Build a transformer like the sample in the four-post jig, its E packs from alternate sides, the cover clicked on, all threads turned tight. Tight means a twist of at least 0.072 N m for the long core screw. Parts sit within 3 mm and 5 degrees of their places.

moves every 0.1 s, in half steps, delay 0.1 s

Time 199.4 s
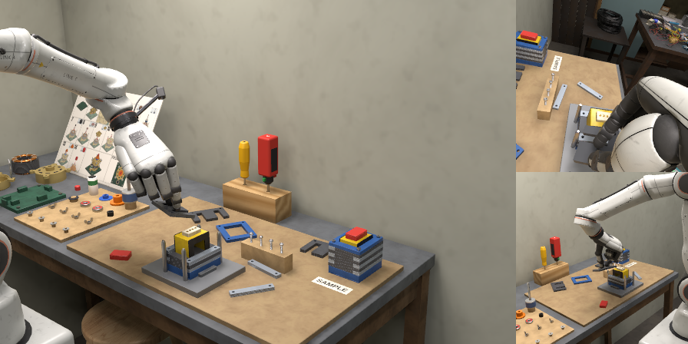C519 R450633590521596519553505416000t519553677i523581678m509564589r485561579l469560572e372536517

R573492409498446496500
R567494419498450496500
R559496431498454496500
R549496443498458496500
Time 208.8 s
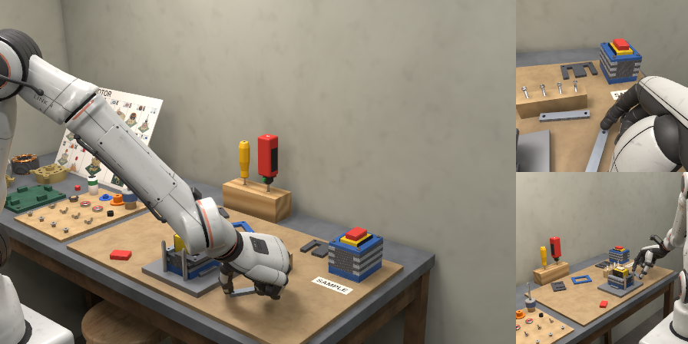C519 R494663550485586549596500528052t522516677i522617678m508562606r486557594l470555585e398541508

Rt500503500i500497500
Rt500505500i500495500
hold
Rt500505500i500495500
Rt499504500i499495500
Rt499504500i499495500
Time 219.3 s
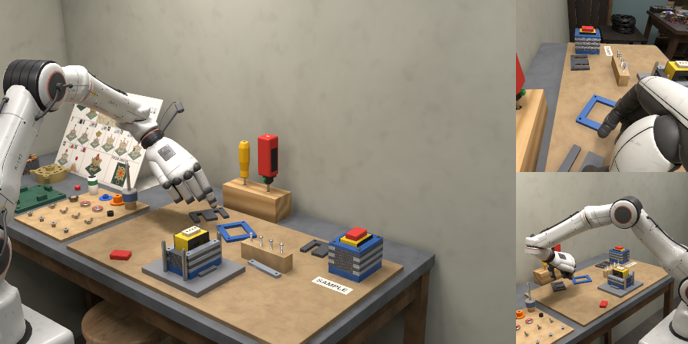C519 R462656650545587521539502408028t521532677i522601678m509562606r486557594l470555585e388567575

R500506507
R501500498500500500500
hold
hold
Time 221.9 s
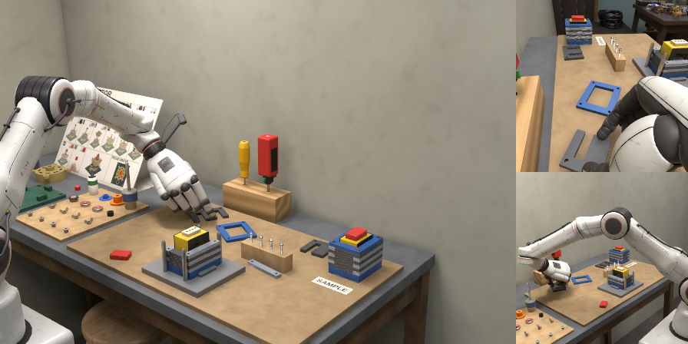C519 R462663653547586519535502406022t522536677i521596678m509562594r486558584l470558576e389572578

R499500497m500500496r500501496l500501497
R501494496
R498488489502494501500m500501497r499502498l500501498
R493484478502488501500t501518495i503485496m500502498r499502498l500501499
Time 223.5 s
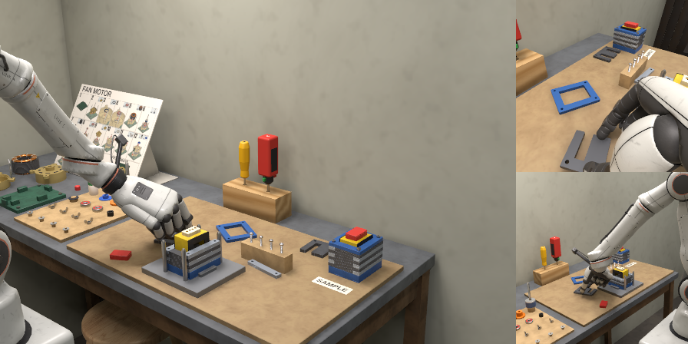C519 R444662615520586547591502459022t521537677i522597679m509564589r486561579l469560572e374537525

R501506498498500499500
hold
R499498497
hold
hold
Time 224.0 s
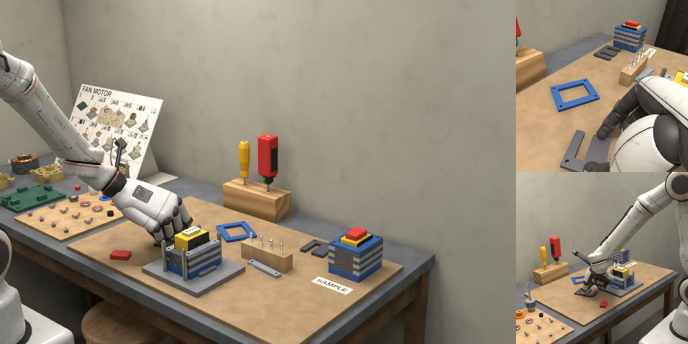C519 R445663615520586547591501459022t521537677i522597679m509564589r486561579l469560572e375537526

hold
hold
R502498497
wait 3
Rt502521494i502479494m500500501
Rt502513497i501487497m500499506r500499502l501499502
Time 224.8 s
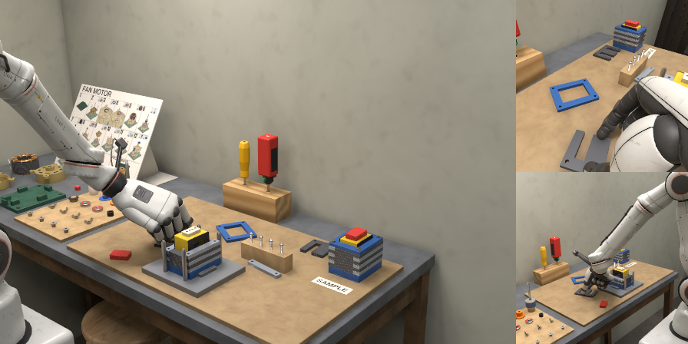C519 R445663615520586547591501459022t521537677i522597679m509564589r486561579l469560572e375537526

Rt501501499i500498499m499498512r500497509l501497508
Rt501495499i500503499m499501511
Ri500504499m500500509
Rt500495500m500499505r500500503l500500502
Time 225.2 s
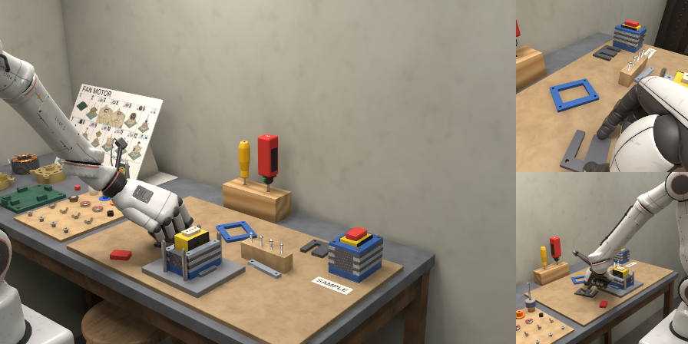C519 R445663615520586547591501459025t521535676i522599678m509563601r486558588l469556580e375537526

R499498497t500498500m500500502r500500503l500500502
R501490498i500499500m500500502r500500503l501500502
R500484500500502500500m500500501r500500503l501500502
R500484500500508500500r500499502l501500502
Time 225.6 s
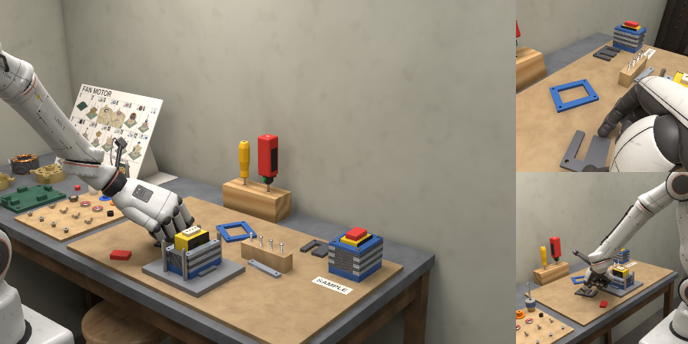C519 R445662615520586547591501459029t521532676i522601678m509562605r486558591l469556582e374537525

R497486501500520500500t500504500i500498500r500499502l501499502
R496484502502540501500t500509500i500492500
R491484506502560501500t500511500i500490500
R490492508503576499500t500510500i500490500
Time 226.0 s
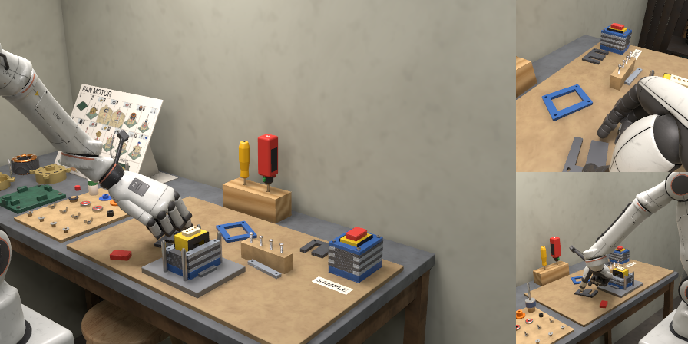C519 R445658615527586543583502445023t521536676i522598678m509562605r486557594l470555584e374538528

R489498510501586498500t500501500i500498500
R491502511501588498500t501514496i502485496m500500497r500500497l500500498
R492504512503588499500t500501500i500497500m500500501r499500500l500500501
R497504512503588499500t499500501m500500501r500500501l500500501
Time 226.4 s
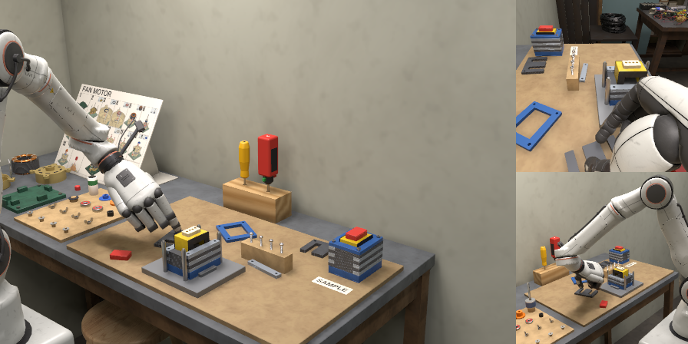C519 R443657615549585518529503404001t522550674i523583676m509562604r486557592l470555583e379548554

R500502512501584498500t500495501i499504501
R501502510501576498500t502518495i503482494m500500497r500500498l500501498
R501502506501560498500t500500501i499501500m499500500r499500500l501500500
R502500501503538499500t501513496i502489496m500500498r500500498l501500498
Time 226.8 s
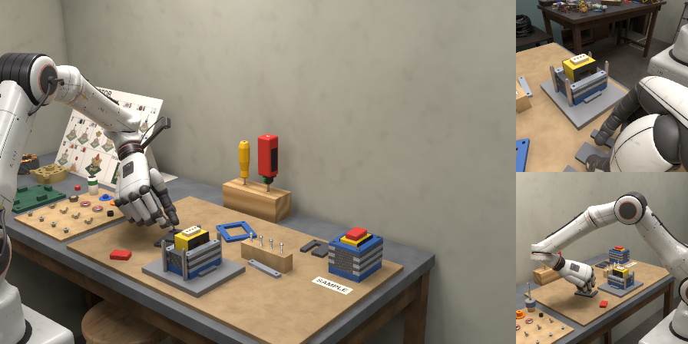C519 R442657617552585490477503403000t522551675i523581676m509562605r486557593l470556584e386559568

R503500499503518499500t499491503i498510504m500500502r500500501l500500501
Ri498507503l500500501
R501500498500500500500i498508503
hold
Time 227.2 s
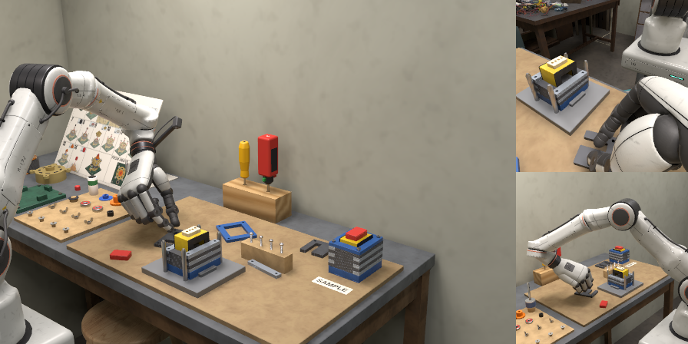C519 R442658617550585481459504409004t522548676i522585678m509562606r486557593l469556585e390564571

Ri500501500
R502504497
R502522497500496500500
R502534497
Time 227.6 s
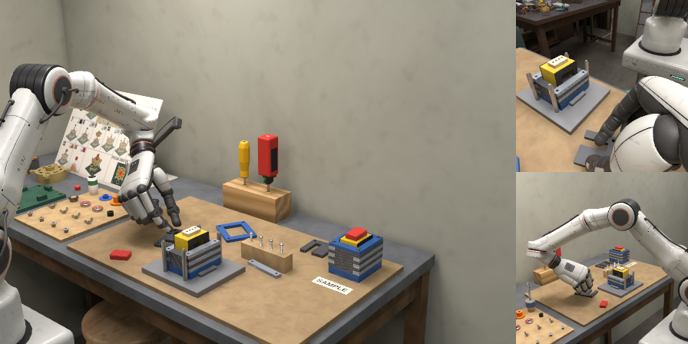C519 R442658617550585482459504409006t522547677i522585678m509562606r486557594l469555585e390564571

R501526496500498500500
R501512496500498500500
R499504497
hold
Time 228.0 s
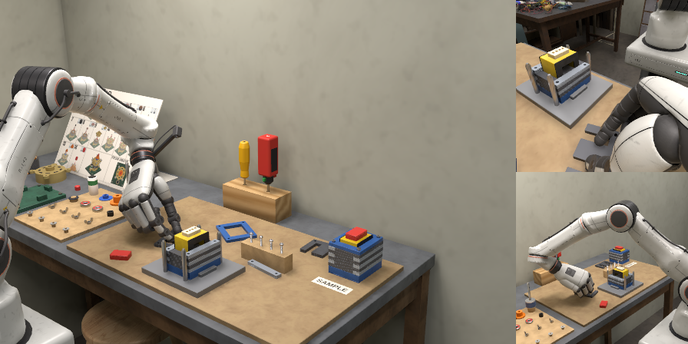C519 R443663616550585482461504408005t522547677i522585678m509562606r486557594l469555585e390566573

Rt499503500i499500501
Rt500506500i500496501
hold
Rt500507500i501493500
Rt499506499i501491499
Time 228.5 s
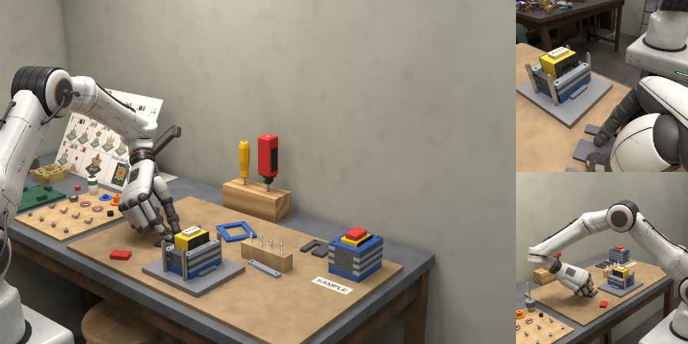C519 R442663616550585482461503408000t522551677i523583679m509562606r486557594l469555585e390566573

Rt499502499
Rt500507497i501491496m500500498r500500499l501500499
Rt500515495i502484494m500499495r500500496l501500496
Rt501522492i503478491
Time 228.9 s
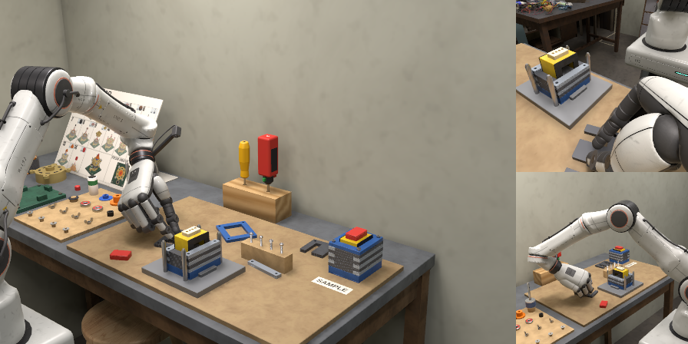C519 R442663616550585482461503408000t522552677i523579679m509562605r486557593l470555585e390566573

Rm500500495r500500496l501501496
Rm500500495r500500496l501501496
Rr500501496
Rm500500496r500501496l500501497
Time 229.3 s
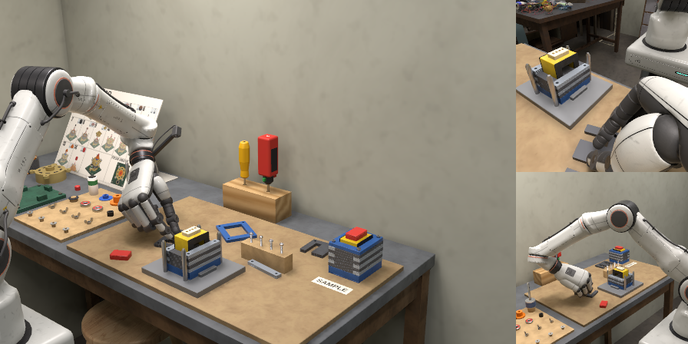C519 R442663616550585482461503408000t522553677i523580679m509561598r486557588l470556579e390566573

Rm500500496r500501496l500501497
R503502499
R503496499m500500496r500501496l500501497
R503488492502502501500
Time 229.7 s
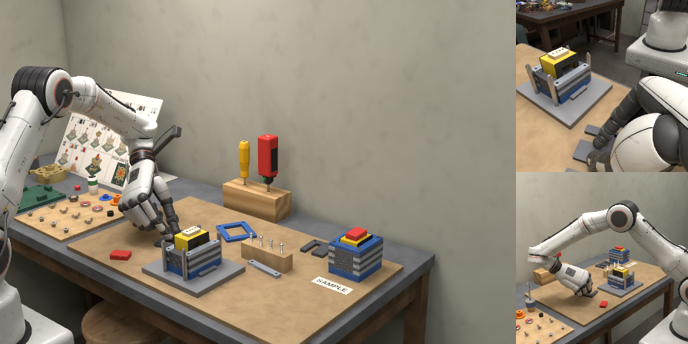C519 R442663616550585482461503408000t522553677i523580679m509562594r486558583l470558575e390566573

R501478479502506501500t502520493i504479492m500501497r499502498l500501498
R502454446502516501500m500502498r499502499l500501499
R504426414502526501500t504521492i504478491m500502498r499502499
R504422398502532504500r500502499
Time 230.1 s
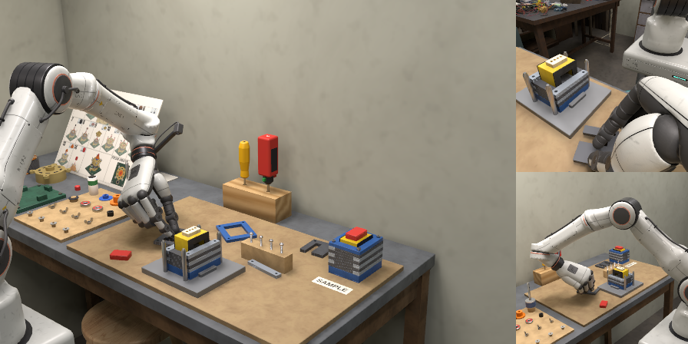C519 R443656609548585479454504411000t519553677i524580679m509563590r486560580l469559573e390558564

R503436397502534504500
R503460418499528502500
R500482452497518501500
R499494480
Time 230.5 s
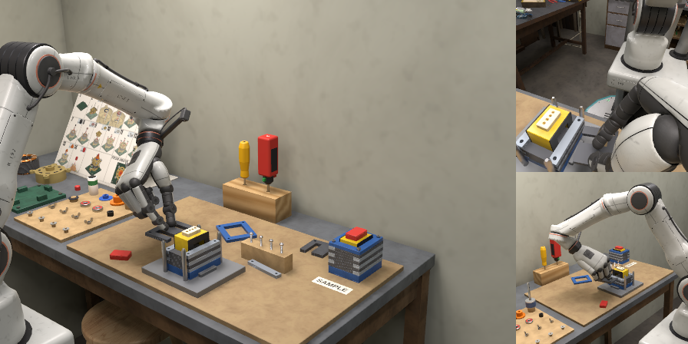C519 R443646591542587472438505421000t519552677i523579679m509564589r486561580l469559572e391551554

hold
hold
R504502491502514494500
R508504484503524488500t504521493i503480492
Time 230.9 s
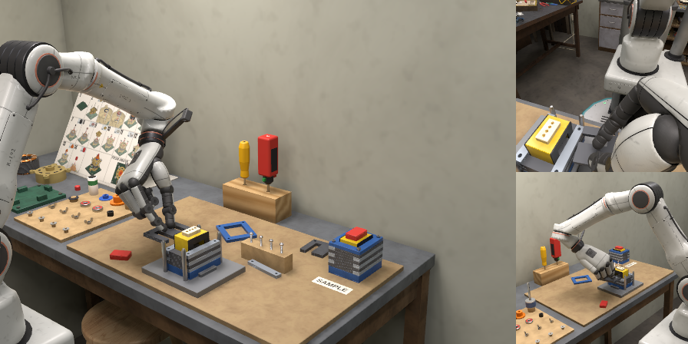C519 R443645588540586470436503424000t519552677i523579679m509564589r486561580l469559572e392550553

R513502484504518491500t504520494i503481493
R511500486t504519494i503482493
R511500486
R511502486
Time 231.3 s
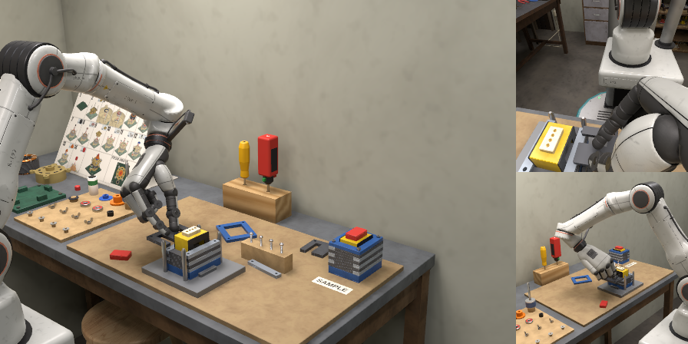C519 R446646586542584466427509432000t518552677i524579679m509564589r486561579l469559572e393550552

R514500485t504518495i502483494
R515498484
R516498482
R516498482
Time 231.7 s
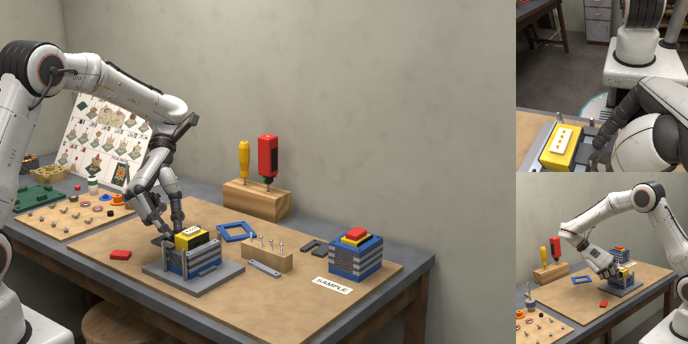C519 R449647583542585467427509432000t518552677i523579679m509564589r486561580l469559572e394550551

R514498485
R509498489
hold
hold
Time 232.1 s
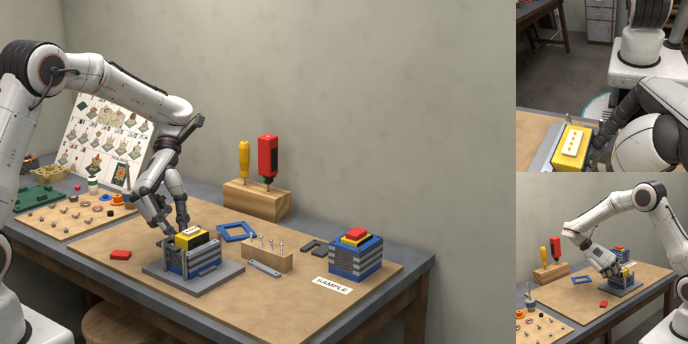C519 R452647580542585467427509432000t518552677i523579679m509564589r486561579l469559572e395550550

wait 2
Rt504517495i502484494
Rt504511496i502489496m500500503r500499502l501499502
Rt503501498i500500498m500499506r500496505l501498504
Rt503494499i499508499m500496511r500497508l501497510
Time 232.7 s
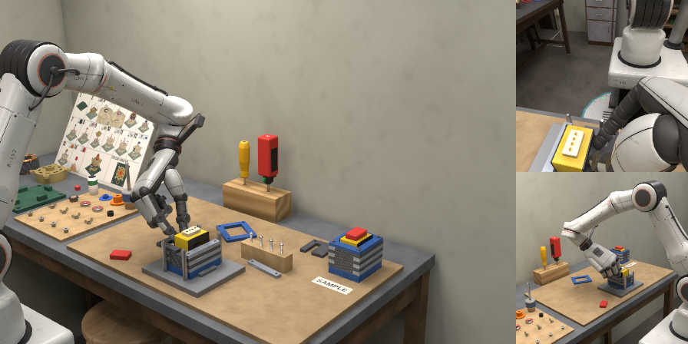C519 R452647580542585467427509432000t519552677i523579679m509564591r486560581l469559574e395550550

R499498497t502493500i498509500m500498512l501498506
Rt502493501r500499504l500499503
R501498498t502494501i500503500r500500503l500500503
R501492498t502494501m499501502r500500503
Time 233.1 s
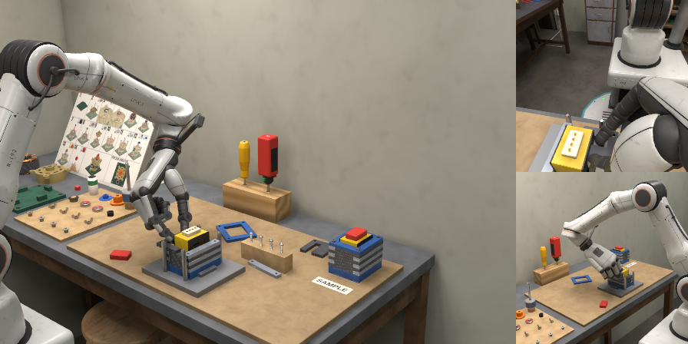C519 R452647580542585467427509432005t520548676i522588678m509561603r486557588l469556581e395550550

R499488502499498502500t502494501i500499500r500500503
R487490516494490506500t502496501r500500503l501499502
R475498531488482511500t502498501
R464504536490486508500t500502500
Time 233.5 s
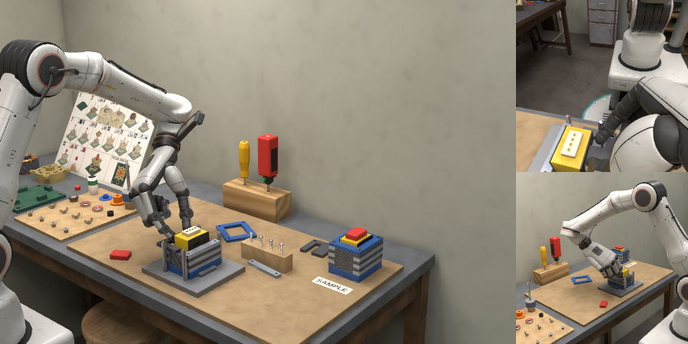C519 R451645581541585467429506429011t522542677i522588678m509562605r486557592l469556584e395550550

R465510532t499503500r500500501
R477518516
R493524503t499502500
R507518490
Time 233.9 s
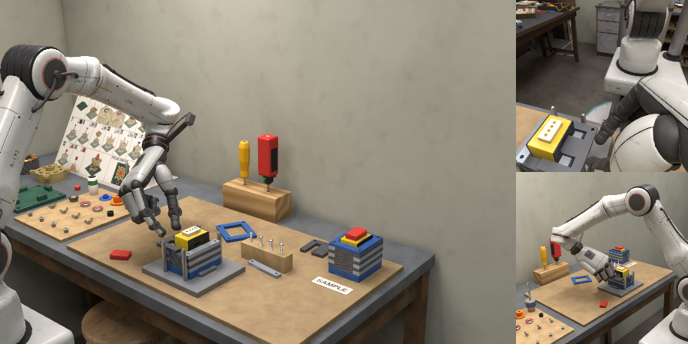C519 R444648588540585465434500425009t521544677i522587678m509562605r486557594l470555585e394553557

R514506485
R510498488
hold
hold
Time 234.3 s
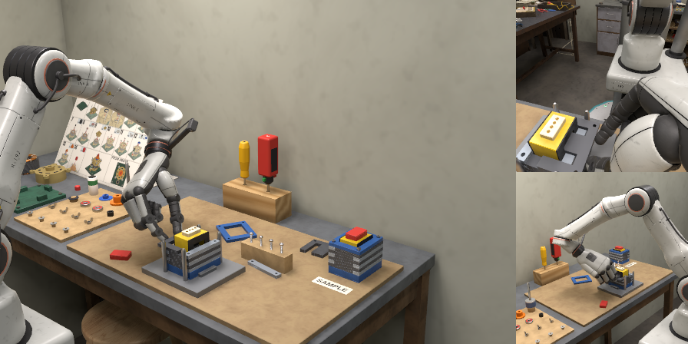C519 R446650586540585465434501425008t521545677i522587678m509562605r486557594l470555585e394553556

Ri501500500
Rt500498500i500502500
R496496502i500502500m499500500
R492494505
R493488503
R498478499500498500500t501498500i500503500
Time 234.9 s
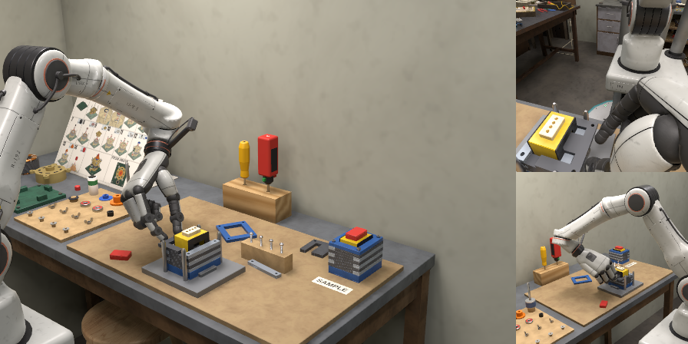C519 R445650587540585465434501425011t521544677i523588678m508562605r486557594l470555585e394553556

R502456497500496500500t501493500i500508500
R510438495500490500500t500488500i500513500
R532438487502472501500t500484500i500517500m499499500
R557452478500450500500t500483500i500517500
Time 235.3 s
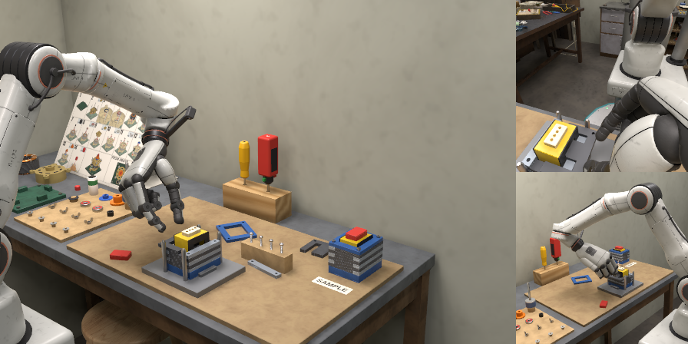C519 R447639587542585469439501421025t521534677i523599678m508562605r486557594l470555585e391549551

R583470468499430502500t500485500i500515500
R596488462499418502500
R598500463500418500500i499504500m501500500
R591508466500424500500
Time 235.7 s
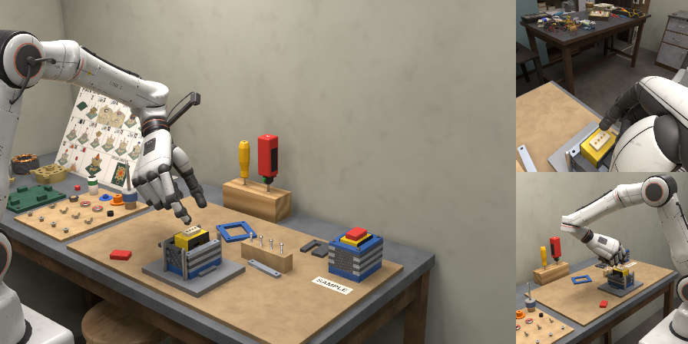C519 R463635583550586490479501402050t521518677i523616678m507562605r486557594l470555585e386543540

R585518469500428500500
R579532470500432500500
R573544471500438500500i499500500m501500500
R574554474500440500500
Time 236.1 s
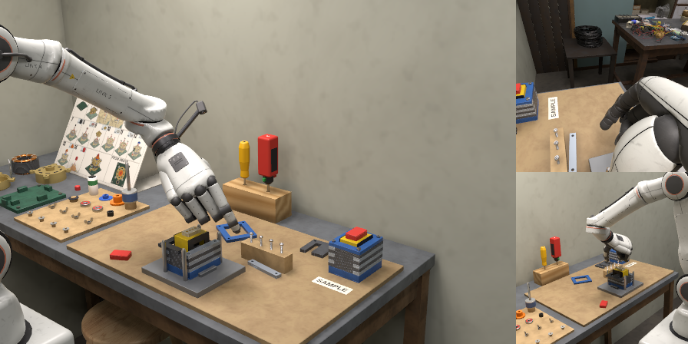C519 R482639578548586518533501406051t521517677i522617678m508562605r486557594l470555585e381538525

R573560476500442500500
R556552479500452500500
R534536484500470500500
R515518491501486498500
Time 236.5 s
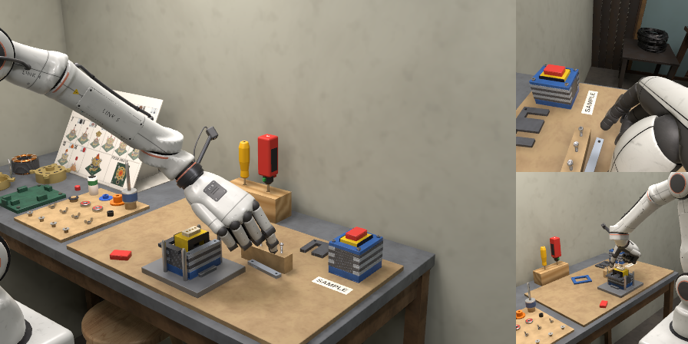C519 R498652574534587536570502429052t521516677i521617678m509562605r486557594l470555585e383538521

hold
hold
R500498500498500499500
hold
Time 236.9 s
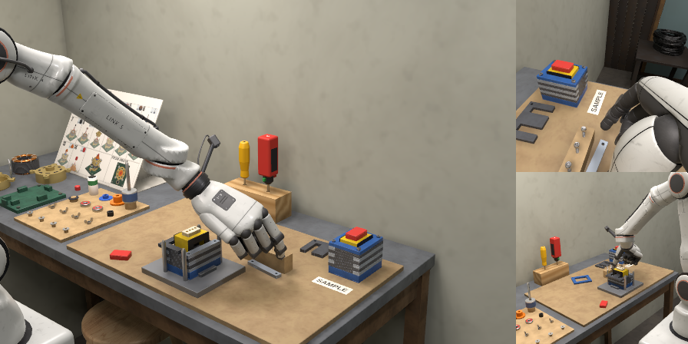C519 R499653574534586537573501432052t521516677i521617678m509562605r486557594l470555585e384538521

hold
R498534499503500499500
R500564500
R501560498
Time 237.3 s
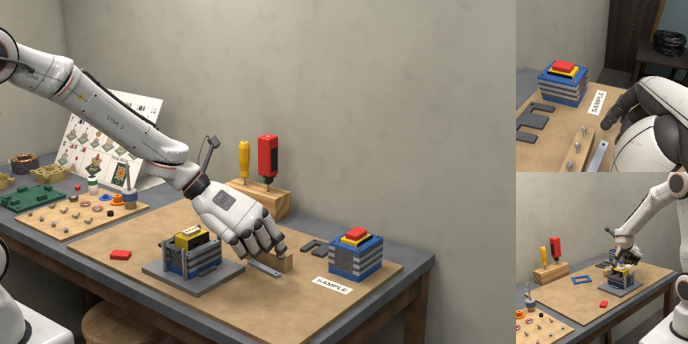C519 R499655574534586538573501432052t521516677i521617678m509562605r486557594l470555585e385538522

R501526498
R497508498
R497502498
hold
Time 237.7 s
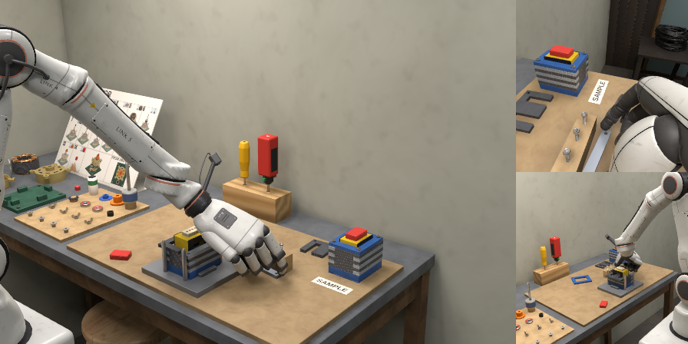C519 R499663574534586538573501432052t522516677i521617678m509562605r486557594l470555585e390540525

Rt499502499i500497500
Rt500505500i500495500
hold
Rt499505500i500495500
Rt499504500i500495500
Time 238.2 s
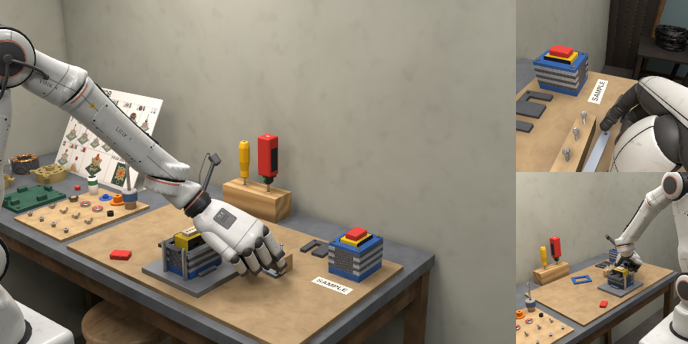C519 R499663574534586538573501432048t522519677i522614678m509562605r486557594l470555585e390540525

Rt499499500i500495500
Ri499495500
Ri499495500
Ri499495500
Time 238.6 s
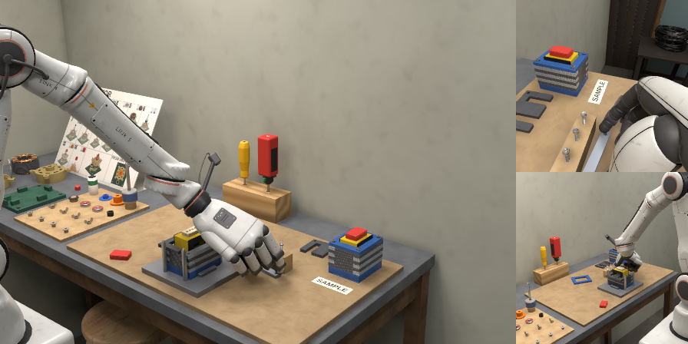C519 R499663574534586538573501432046t522519677i522610678m509562605r486557594l470555585e390540525

Rt499502500i500499500
Rt500509499i501492499m500500498r500500498l500501498
Rt500515498i501486498m500499495r500500496l501500496
Rt501520498i502481497r500500496l501501496
Rm500500495r500500496l501501496
Rm500500495r500500496l501501496
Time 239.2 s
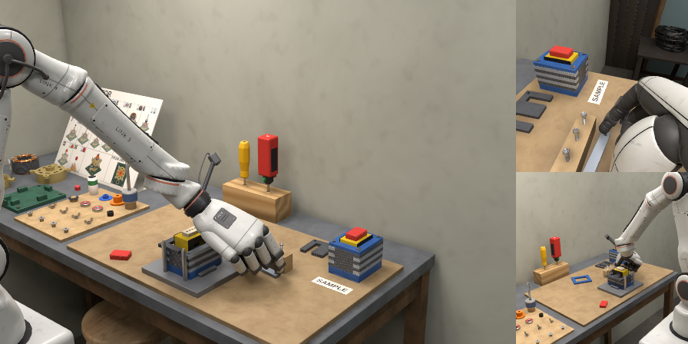C519 R499663574534586538573501432045t522519677i522609678m509561601r486557590l470556581e390540525

Rm500500496r500500496
Rm500500496r500501496l500501497
Rm500500496r500501496l500501497
R498498499m500500496r499501496l500501497
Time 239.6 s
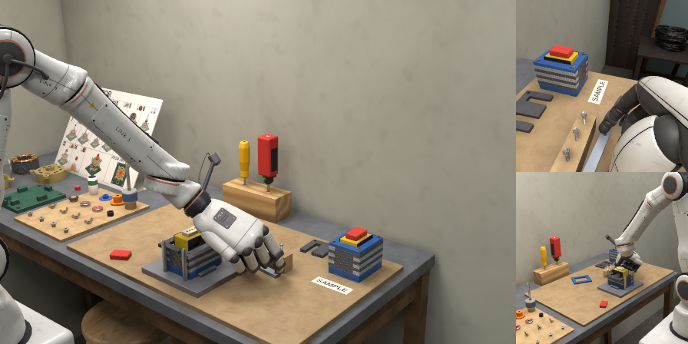C519 R499663574534586538573501432045t522519677i522609678m509561595r486558585l470557577e390540525

R498492496m500501496r499501497l500501497
R494476494
R492460490m500502498r500502498l500501498
R490446489
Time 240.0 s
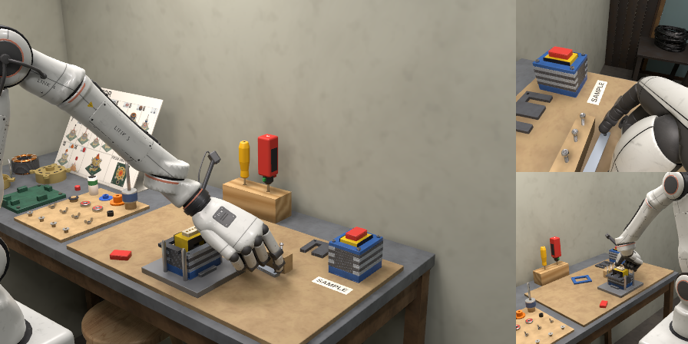C519 R499661573534586538573501432046t522519677i522609678m509562590r486558581l469558573e388539524

R491440492
R489450498500504500500m500501499r499502499
R483466504500512500500
R464454512500530500500
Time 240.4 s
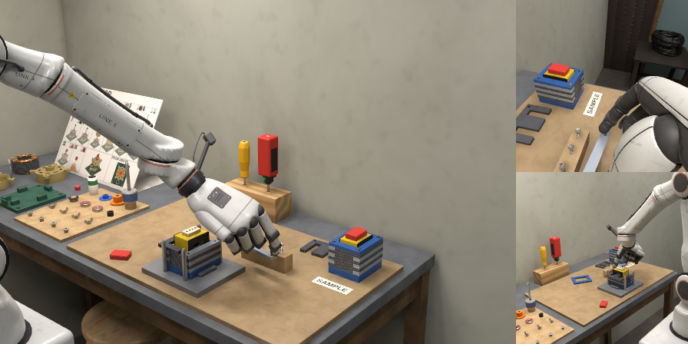C519 R497650571534586538572501431046t522519677i522609678m509564589r486560580l469559572e380537518

R440436518500546500500
R427436524500554500500
R424448525499558502500
R426462526499560502500
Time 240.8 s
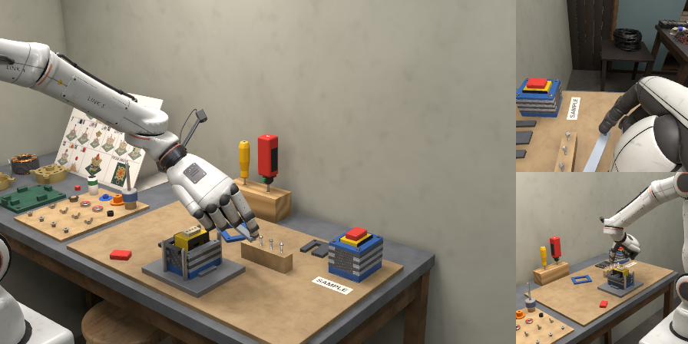C519 R486638574545586526548501412047t522519677i522609678m509564589r485561579l469559572e376536518

R418478530502566501500
R413494531502572501500
R410500532499576502500
R410504532499576502500
